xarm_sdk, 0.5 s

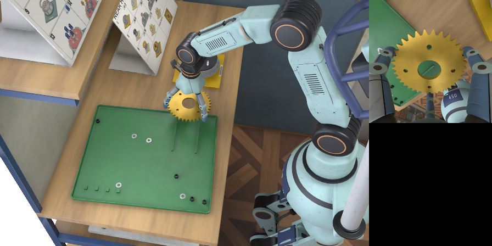R 423 -132 99, 0 1 -100, -95 -30 -1, 142, tips 0 -82 146, 68 37 147, -69 38 146. Base. Camera 290 795 1255, 9 -59 -81, -98 -17 1
arm.set_servo_cartesian([422.7, -131.7, 98.7, -179.7, 0.3, -72.3])
arm.set_gripper_position(850)
arm.move_thumb(0.0, -81.7, 145.6)
arm.move_index(68.1, 36.7, 146.9)
arm.move_middle(-69.2, 38.5, 146.1)
base.move(0.0, 0.0, 0.0)

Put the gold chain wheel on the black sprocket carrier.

arm.set_servo_cartesian([424.4, -234.3, 129.9, -179.9, 0.2, -73.9])
arm.set_gripper_position(764)
arm.move_thumb(0.0, -68.2, 149.3)
arm.move_index(41.1, 25.5, 151.7)
arm.move_middle(-41.5, 25.1, 151.1)
base.move(0.0, 0.1, 0.0)
